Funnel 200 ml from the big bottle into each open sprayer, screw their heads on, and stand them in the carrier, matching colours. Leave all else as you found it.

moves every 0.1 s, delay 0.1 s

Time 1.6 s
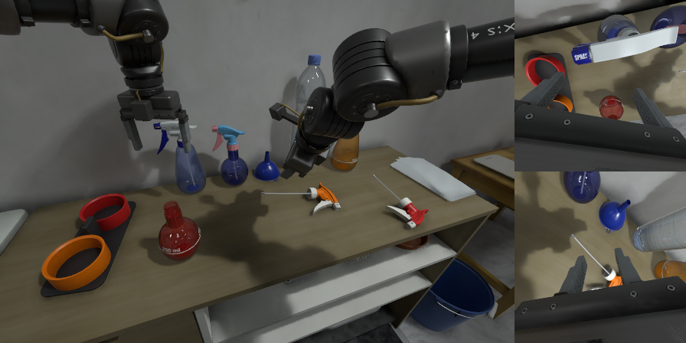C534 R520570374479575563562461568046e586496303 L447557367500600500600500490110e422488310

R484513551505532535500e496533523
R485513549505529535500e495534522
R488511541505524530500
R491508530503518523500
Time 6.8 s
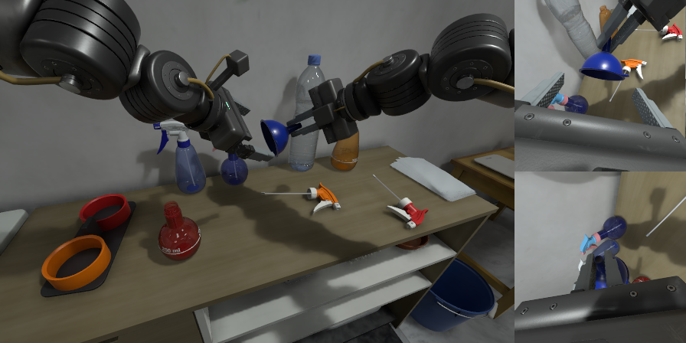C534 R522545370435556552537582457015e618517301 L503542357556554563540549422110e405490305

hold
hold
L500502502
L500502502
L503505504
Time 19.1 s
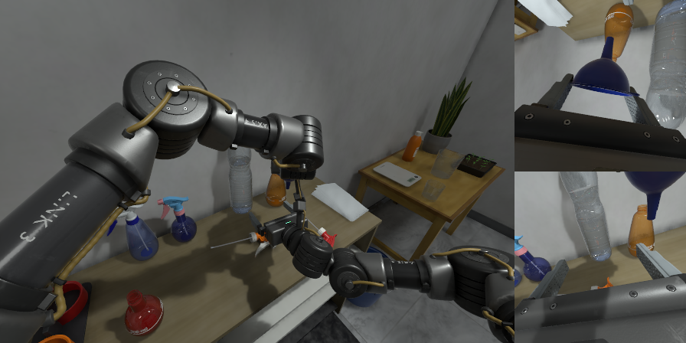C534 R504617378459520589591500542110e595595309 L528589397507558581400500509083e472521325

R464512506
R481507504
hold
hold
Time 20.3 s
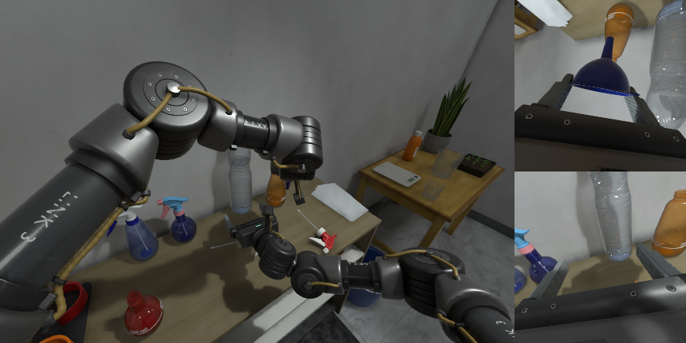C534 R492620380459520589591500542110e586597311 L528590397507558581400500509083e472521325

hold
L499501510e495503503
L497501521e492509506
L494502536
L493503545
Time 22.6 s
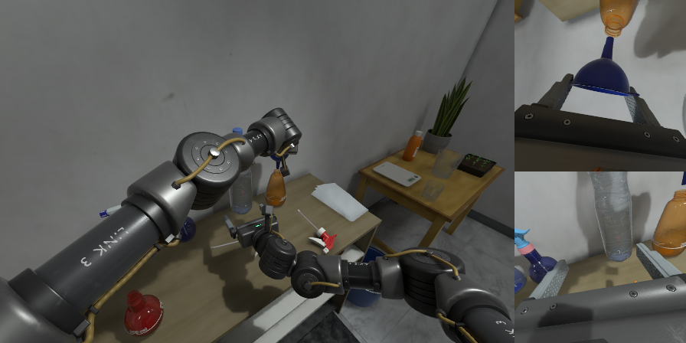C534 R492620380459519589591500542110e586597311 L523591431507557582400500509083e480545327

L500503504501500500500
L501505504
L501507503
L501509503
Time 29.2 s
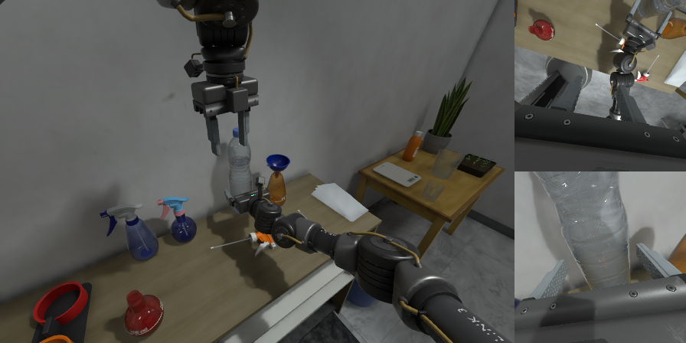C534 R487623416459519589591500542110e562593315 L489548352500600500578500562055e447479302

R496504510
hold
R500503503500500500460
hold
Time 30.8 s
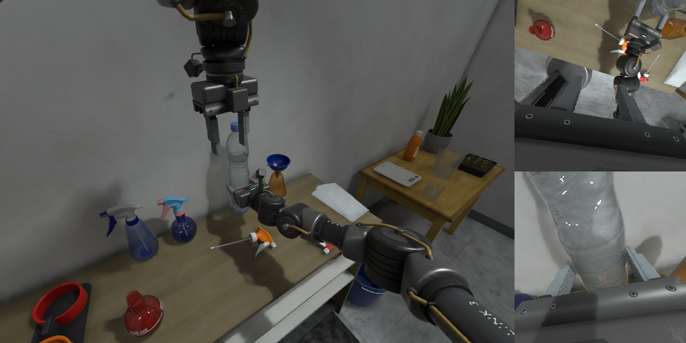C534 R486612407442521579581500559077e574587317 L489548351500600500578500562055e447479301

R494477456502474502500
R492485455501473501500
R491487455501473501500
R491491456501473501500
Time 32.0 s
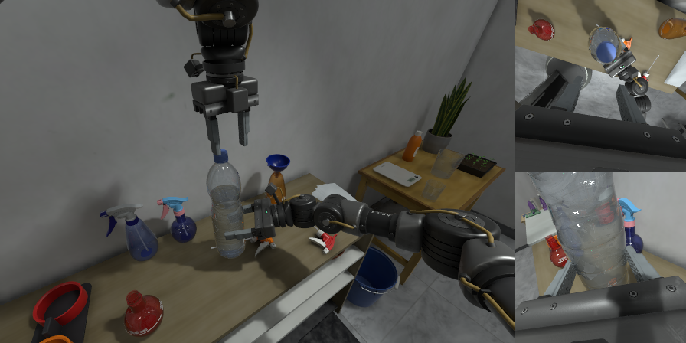C534 R482614356403521490490501599077e593577317 L489548351500600500578500562055e447479301

R508507479500487502500
R504502490
R501498497500497501500
R500497500
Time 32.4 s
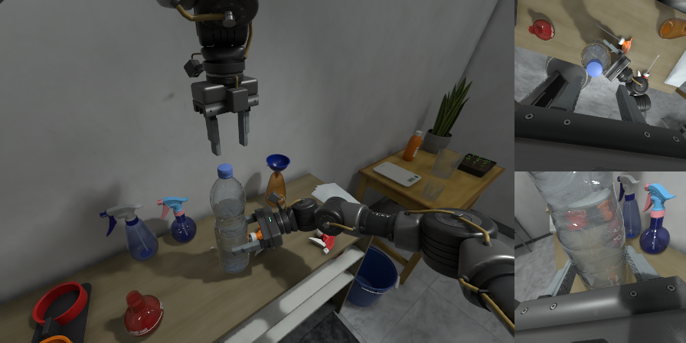C534 R484617350405520478478501598077e592577317 L489548351500600500578500562055e447479301

hold
R500499501500500502500
hold
hold
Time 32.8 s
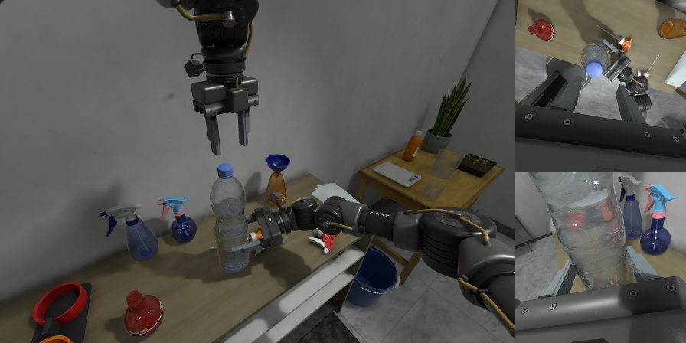C534 R484617350405520478477501597077e592578317 L489548351500600500578500562055e447479301

L499503500500504500500
L496506500501509499500
L493511499501516497500
L491515499501521496500
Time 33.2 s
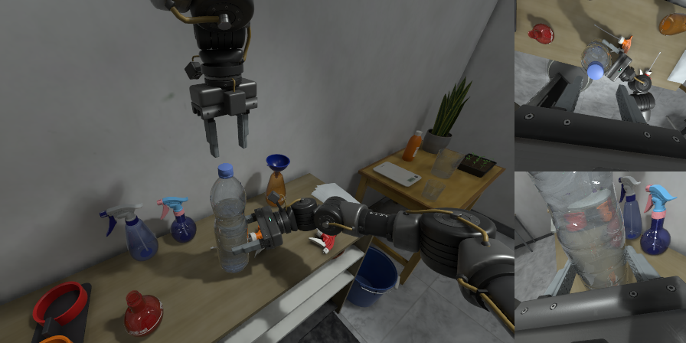C534 R484616350405520478477500597077e592578317 L487550351502600501585498553055e443479302

L492520499500520496500
L495523499500515497500
L498523500500508498500
L500521500
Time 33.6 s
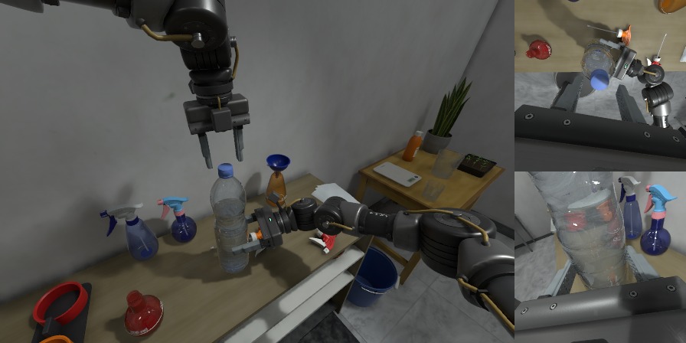C534 R484616350405520478477500597077e592578317 L485559351506600500594494533055e435481305

L501515500500501500500
L501510500
hold
L500502500500500500460
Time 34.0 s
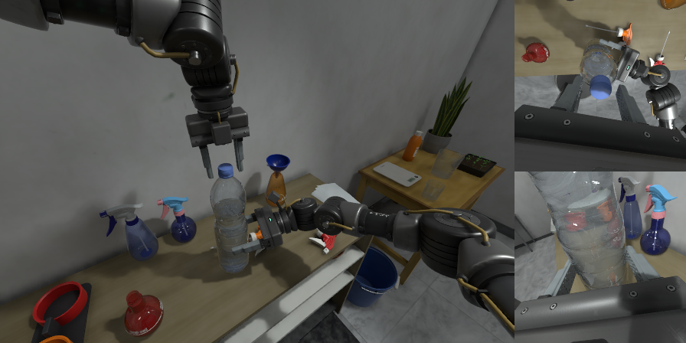C534 R484616350405520478477500597077e592578317 L485563351506600500594494532055e434483307

L500500501500500500460
L500500501500500500460
L500501500500500500460
L501501500500500500467
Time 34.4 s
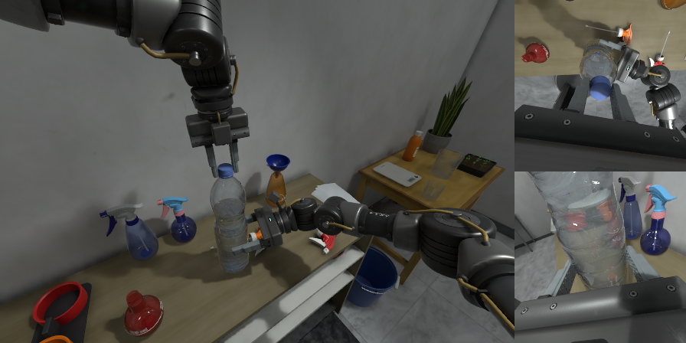C534 R484617350405520478477500597077e592578317 L485563351506600500594494532032e434483307

hold
hold
L500501500
hold
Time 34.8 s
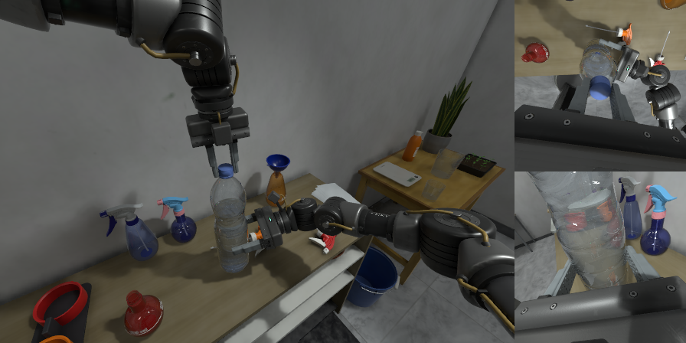C534 R484616350405520478477500597077e592578317 L485563351506600500594494532032e434483307

hold
hold
hold
L500501499
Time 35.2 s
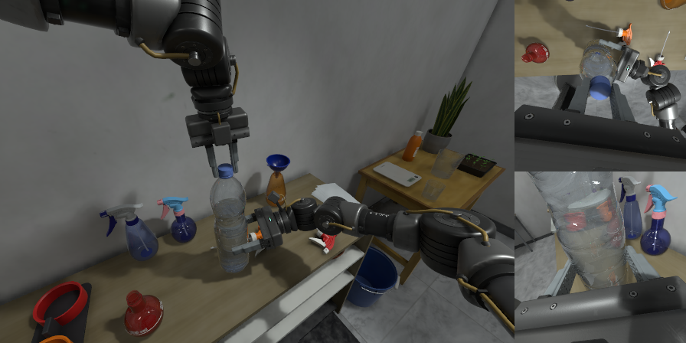C534 R484616350405520477477500597077e592578317 L485563351506600500595494532032e434483307

hold
hold
hold
hold
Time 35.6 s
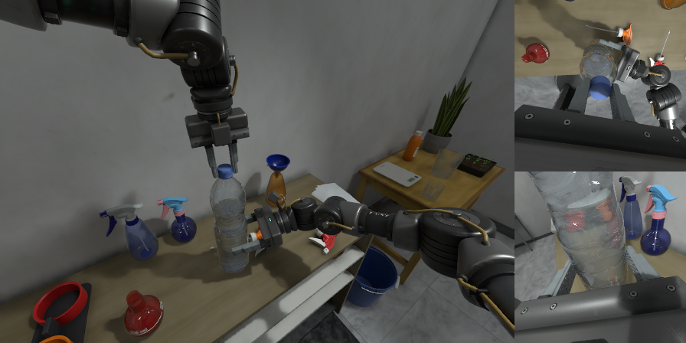C534 R484616350405520477477500597077e592577317 L485563350506600500595494532032e434483307

R501498501499502502500 L501501500499491500500
R500498501499504502500 L501501500499480500500
R500499502500507502500 L501501500498464499500
R500499503500510501500 L501500500497452499500
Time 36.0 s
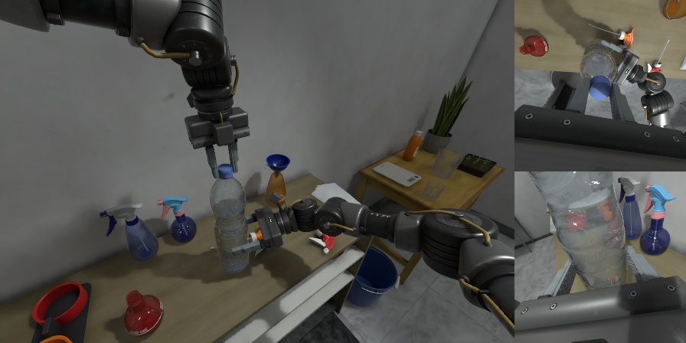C534 R484616350404519481480500598077e593578317 L485563350505600501584495553032e434484308

R500499503500512501500e518501494 L501500501496445499500
R500498503500511501500 L501500500496444499500
R500499502499510501500 L501501500496444499500
R501499502500510501500 L500501500496445499500
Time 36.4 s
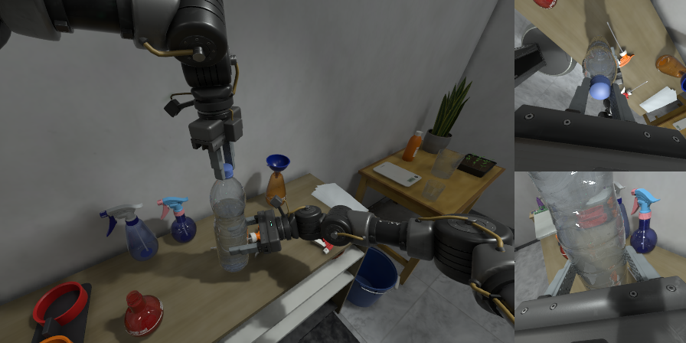C534 R484617351402520497497499600077e599579314 L485563351506600501515498599032e431488311

R500499502499510501500 L500501500495444500500e496501499
R501498503500510501500 L500500499495444500500e498497497
R501498503501510502500 L501500498495445500500e499495495
R501498502500510502500 L501500498495445499500
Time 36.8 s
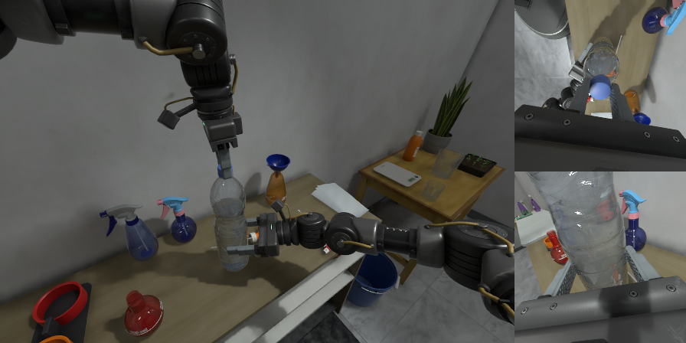C534 R484617352403520511511499599077e602581312 L485563351506600503442501582032e431488312

R501499502500510502500 L500501498494445499500e498498497
R501498503500510501500 L500501499494445498500
R500498503500510502500 L501501498494444498500e498497497
R500498503500510502500 L502500498494444498500
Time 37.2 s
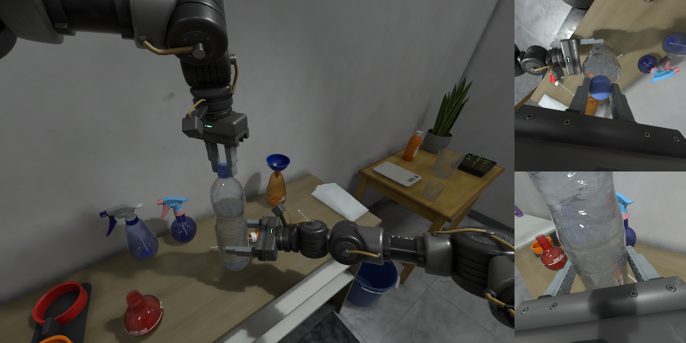C534 R484616352405520525525497597077e605584310 L485562351505600503402504519032e431489312

R500498503500510502500 L502500498494445498500e497496496
R500498502500510502500 L502501499495445497500
R500498502500510502500 L501500499495445497500e494496496
R500498502499510502500 L501500499495444498500
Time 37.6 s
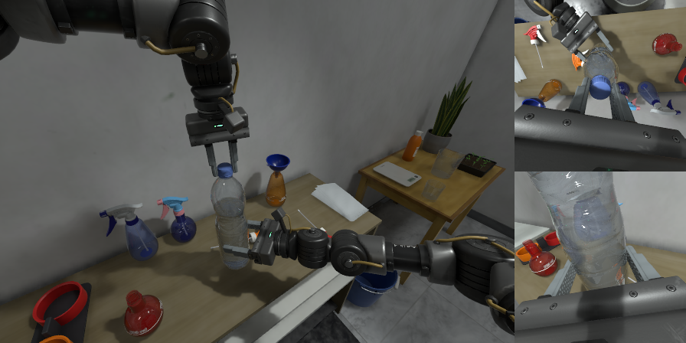C534 R485616353409520536536496593077e606587309 L485562351505600501411505455032e432489312

R500498502500510502500 L501500499496444498500e495496496
R500499502500510502500 L501501499496445499500e495498498
R500498502500510502500 L500501500495445499500e496495496
R500498502500510502500 L500501499495444499500
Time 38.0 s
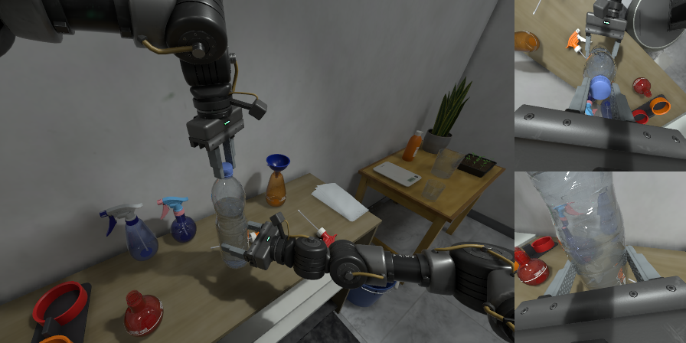C534 R485616354415519549549496587077e605591307 L485562351506600502467504406032e431488312

R501498502500510501500 L500501499495444499500e497498498
R501499502500510501500 L500501499494445500500e499499498
R502498503500511501500 L500501499493444500500e501497496
R501498502501510502500 L500501498493445500500e500498498
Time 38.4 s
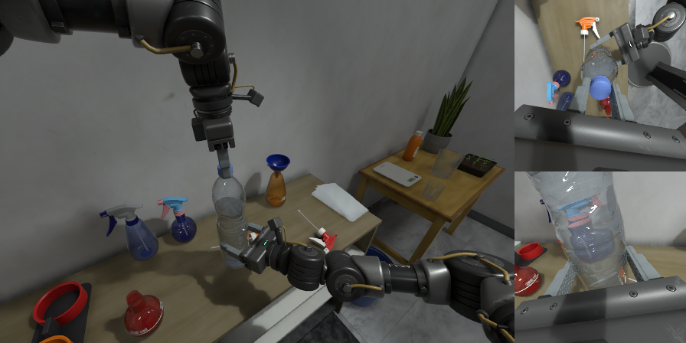C534 R485616354424519562562496578077e603595306 L485562351506600503550499413032e431488312

R501498502501510502500 L500501497493444499500e499497497
R500498502501510502500 L500501498494446499500e498498498
R501499502500509502500 L500501498494453499500
R500498502500506502500 L500501499495464499500
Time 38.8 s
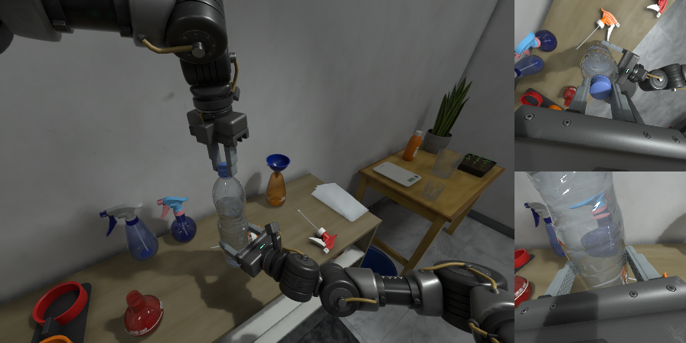C534 R486616355431518571571494570077e599601304 L485562351506600501591495460032e431488312

R500499501499503502500 L500500500498479500500
L500498500
L500497500
R501498500 L500497500500500500500
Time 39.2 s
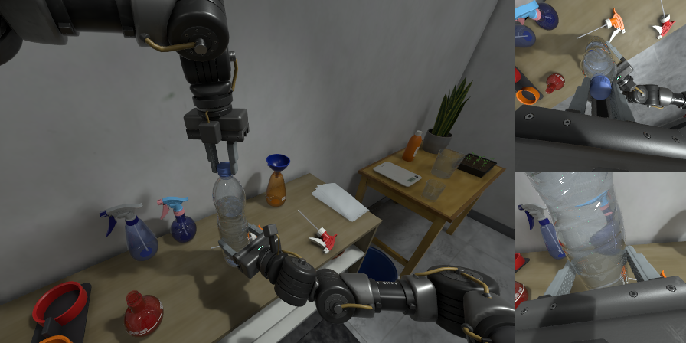C534 R486616355433518572573495568077e598602304 L485561350506600501597494478032e431489312

L500498500
hold
hold
L500499500
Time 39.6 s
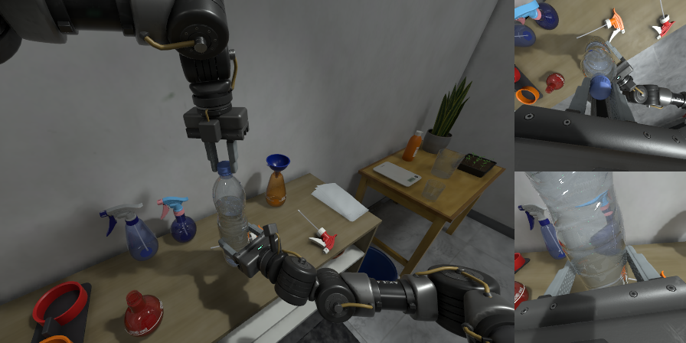C534 R486616355433518572573495568077e598602304 L485561350506600501597494478032e431489312

hold
L500495500
L499488500e500487488
L499482500e503481482
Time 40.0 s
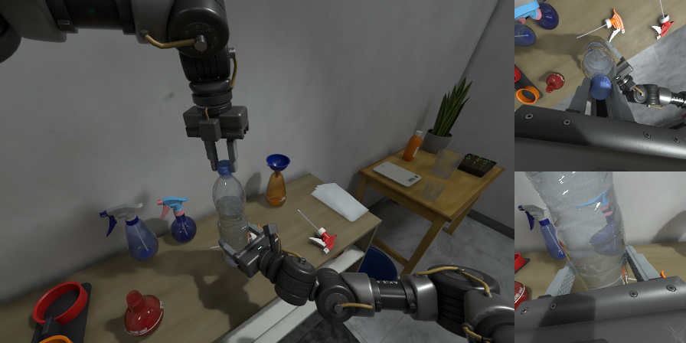C534 R486616355433519572573495568077e598602304 L485558350506600500597494478032e432488311

L499479499e504480481
R503496501501500501500 L495486498500503500500e497487486
R508492506 L486499496500507500500e484493491
R517487514 L472515492500516501500
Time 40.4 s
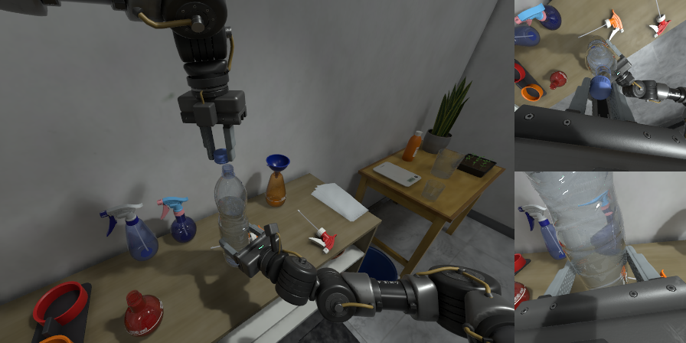C534 R487615356433518572573496568077e599601304 L482553350506600500596494474032e431483307

R527481522 L459527487501525501500
R536477528 L451537483502534501500
R541477531 L449546480502540501500
R544479533502501500500 L453553480502544502500
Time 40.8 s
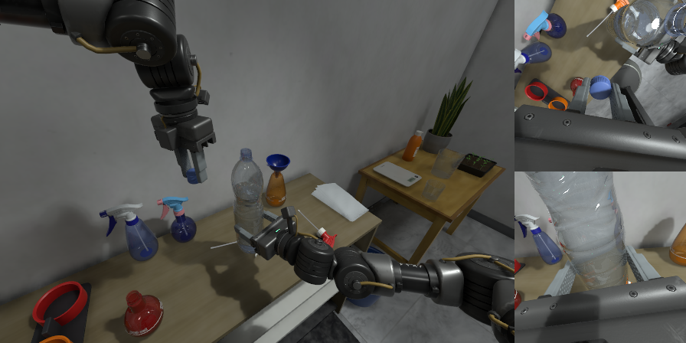C534 R500608365433518572573496569077e611591304 L465567343505600500577496436032e412487306

R546483535503502499500 L458560481501547503500
R548486537504504496500e525473495 L465565483501549503500
R548488537504507493500e521474496 L472568485500550502500e471539516
R549490536505510490500 L480570487500546502500e477549523
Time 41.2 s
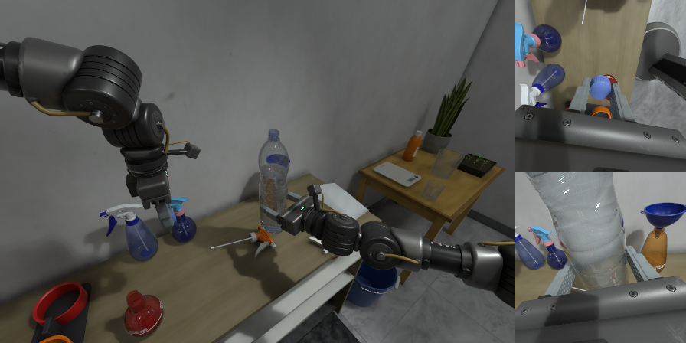C534 R518603379438520576576490565077e620580303 L450592336502600500522499402032e398499310

R549493536506511488500 L488573489501539501500e489551526
R549495537506511487500 L498573492501528501500e498551527
R551497537505512486500 L507574493500517501500e507556530
R551500536504513486500 L514571496500508500500e515554528
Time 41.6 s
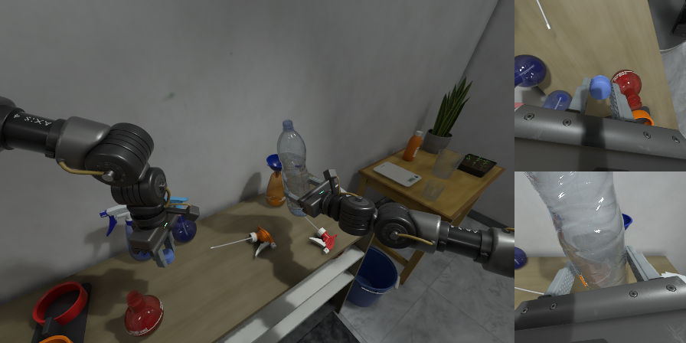C534 R538601394455525585581471551077e624573302 L448621332499600499480499402032e397521322

R550502536504512486500 L519566499
R550504535504512486500 L518559500
R550505535503512486500 L514548500
R549509534502512486500 L508535500e507531507
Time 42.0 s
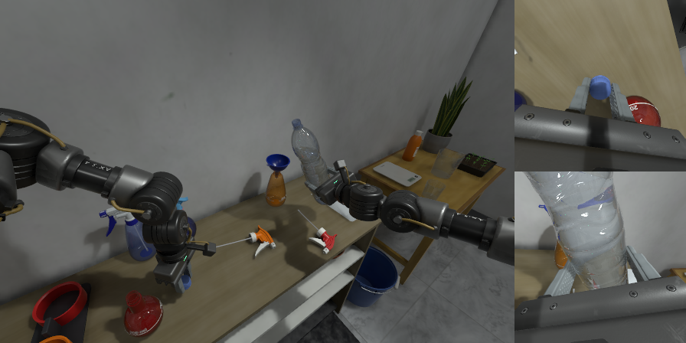C534 R560604409477530593580451535077e624570303 L455646332500600499477499403032e405540330

R549511534501512485500 L503524500e501524503
R546513532501511486500 L500515500e496517500
R544515530501511487500 L499509501
R537516524501509489500
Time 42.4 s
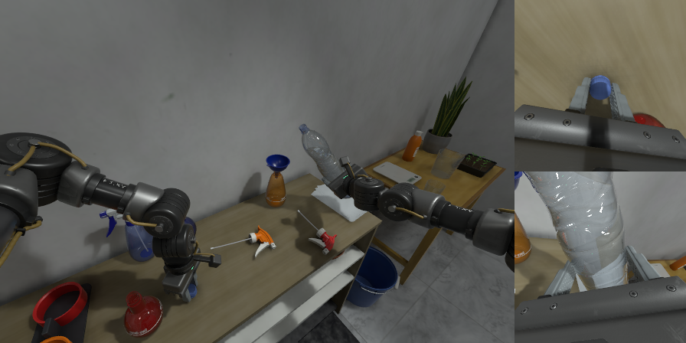C534 R577610421495532595575438525077e619570307 L456651332500600500478500403032e406548331

R526512517500507492500
R514506510500504495500
R505501504
R500498501
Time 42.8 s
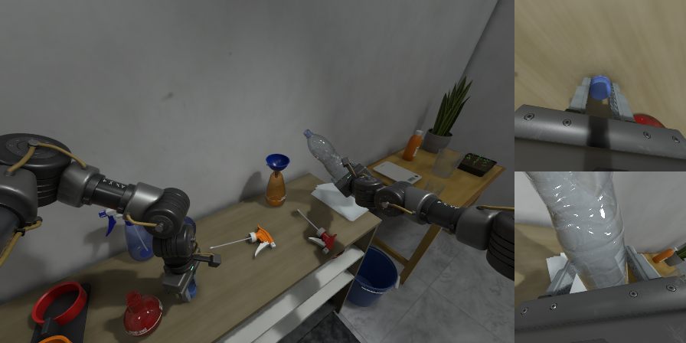C534 R585613426504533594571432520077e615571309 L456651332500600499477499403032e405548331

hold
R499498500502500500500
R499498500502500499500
hold
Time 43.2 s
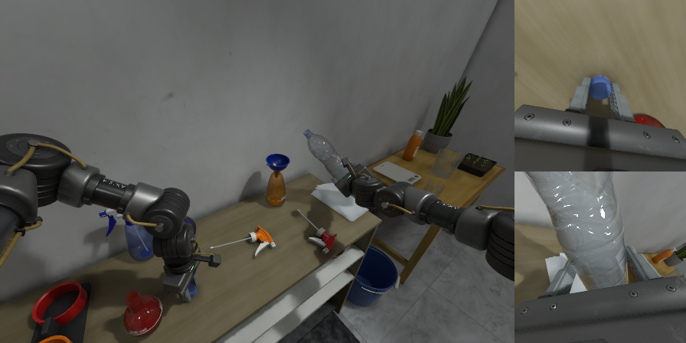C534 R585614426504532595570432520077e615571309 L456651332500600499477499403032e405548331

hold
hold
hold
R499497501
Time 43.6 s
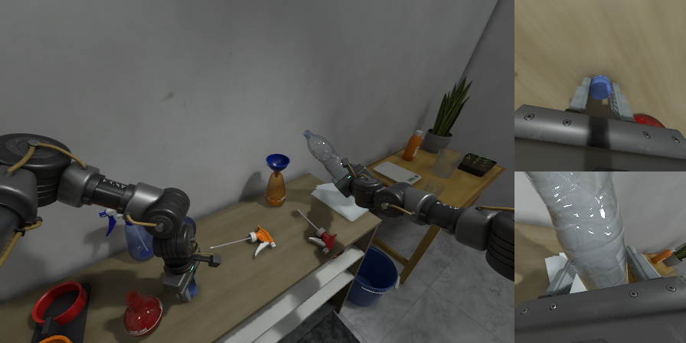C534 R585613426504532595570432520077e615571309 L456651332500600499477499403032e405548331

hold
hold
R499497500
hold
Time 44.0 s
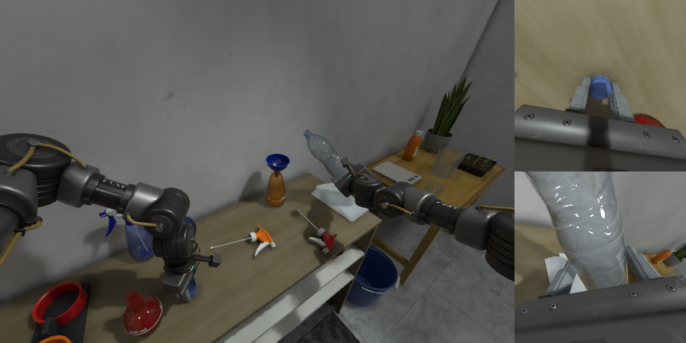C534 R584613426504532595570432520077e614571309 L456651332500600499477499403032e405548331

hold
L499503500500500500523
hold
hold
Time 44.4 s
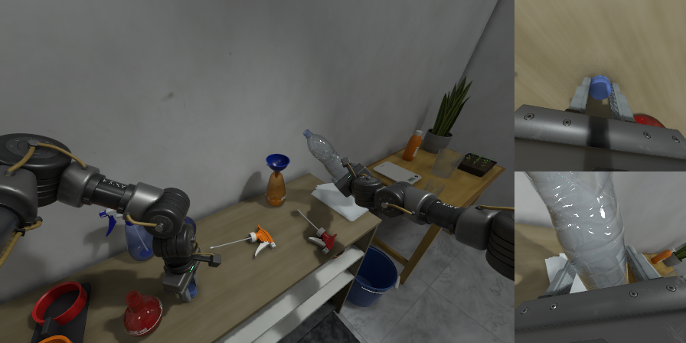C534 R584613426504532595570432520077e615571309 L456651332500600499477499403047e406548331

hold
hold
hold
R499496500502500499500 L500499500
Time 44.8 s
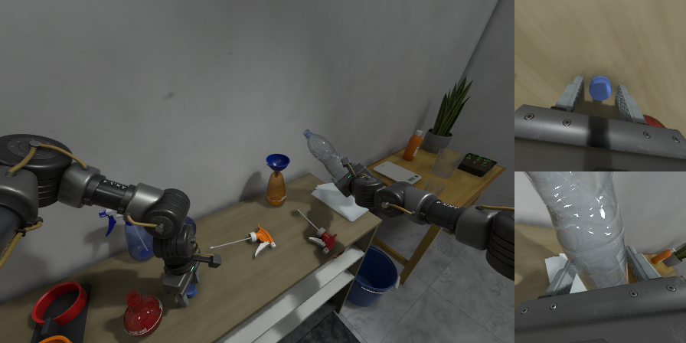C534 R584613426504532595570432520077e615571309 L456651332500600499477499403055e406548331

R497491501502499496500 L500493500
R493486501501499491500 L500485501501501500500
R488483502501498483500 L504473507504506498500
R485486502501497478500 L510463516508512496500
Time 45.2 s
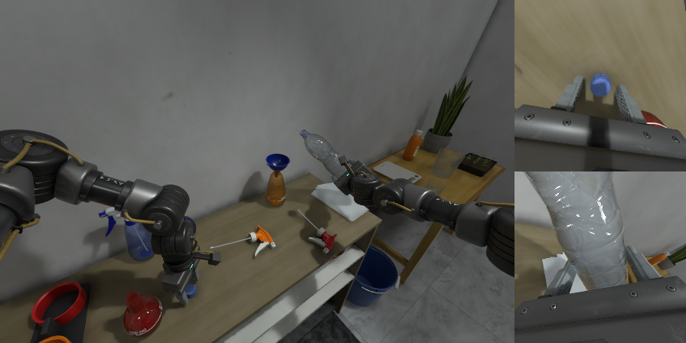C534 R582609426507531595561424521078e613568310 L456645333501600501475501403055e405544330

R485494502501497479500 L518459528515522493500
R490502502501498485500 L526460539520530492540e490473492
R495505501 L532465546525535493540e493482494
R499501501501500498500 L534470550529537494540e493492495
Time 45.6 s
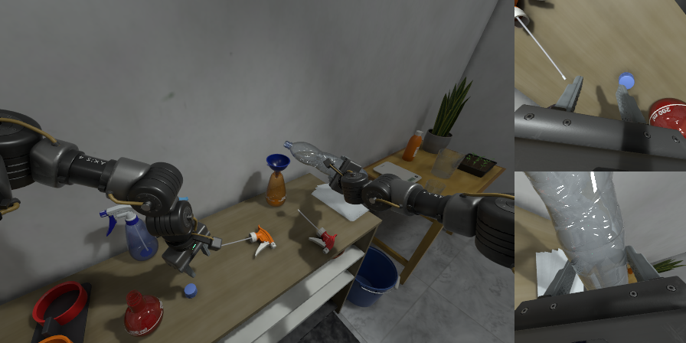C534 R578610427510529595542412523078e609566313 L466630347515596523443528423055e402535328

L534477549532536497540
R499497500 L533480549534535499540
L533485549536533502500
L533489549537530504500e493529501
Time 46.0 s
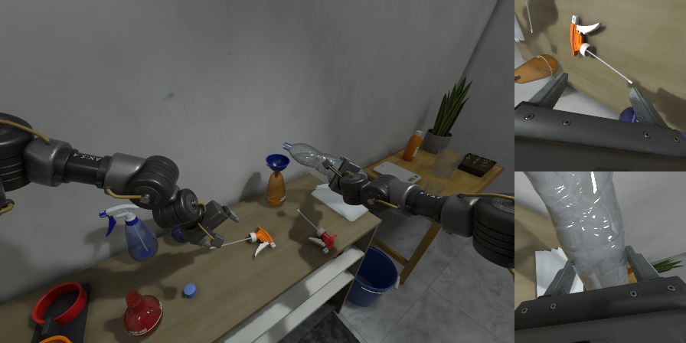C534 R578610427511530595542412523078e608566313 L480621367535578551418552477110e399539328

L532494548538527506500e496532501
L532497546539524508500e502536504
Re505497498 L528501543539520509500e508539505
Re505498498 L527505540538516510500e516540506
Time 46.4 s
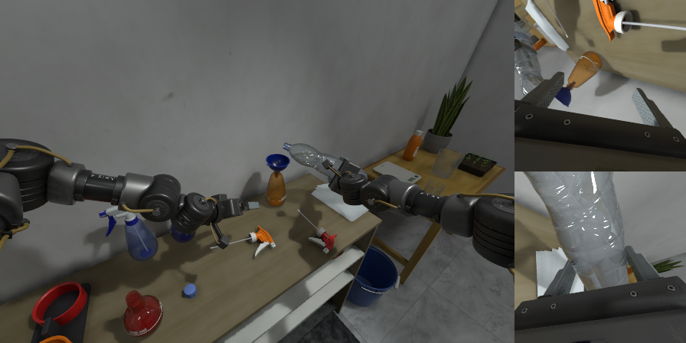C534 R578610427511530595542412523078e608566313 L494619387550548572414536536110e401552329

L525510538537513510500e522547505
L524513536535511510500e526552503
L518514527528508508500e521547499
L512511518520505506500e515538497
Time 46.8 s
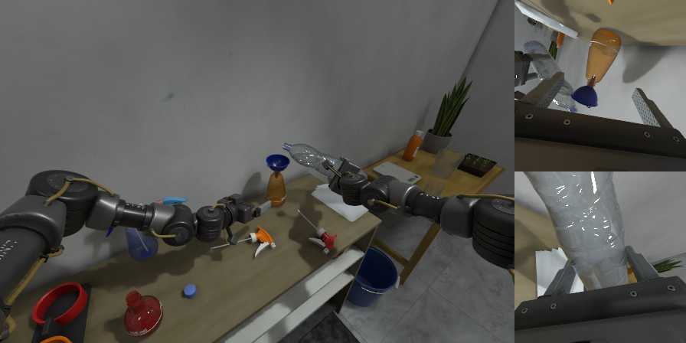C534 R578610427511530595542412523078e608566313 L502623399556524579417508556110e411571331

L506507508511502503500
hold
hold
hold
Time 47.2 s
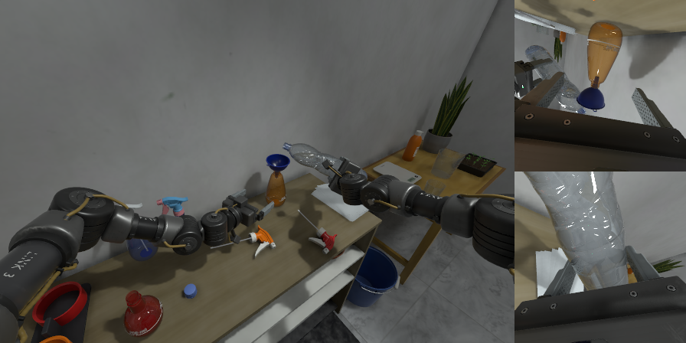C534 R578610427511530595542412522078e608566313 L504624401557518580418500558110e413576330

hold
R500496500501500498500
R502493499501500496500
R503488498501500493500
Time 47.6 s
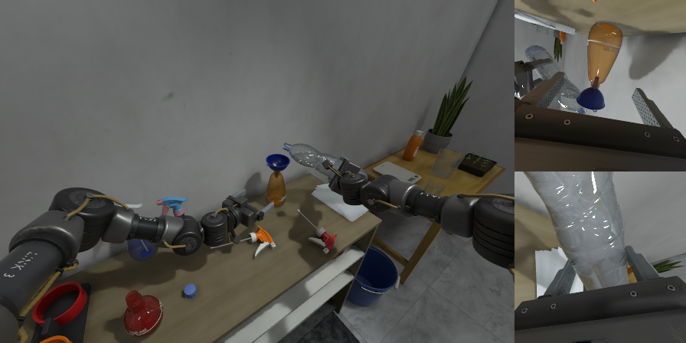C534 R578609427511529595540411523078e608565313 L504624401557518580418500557110e413576330

R505487498501500491500
R504486498501500491500
R504486499500500491500
R504487499500500492500
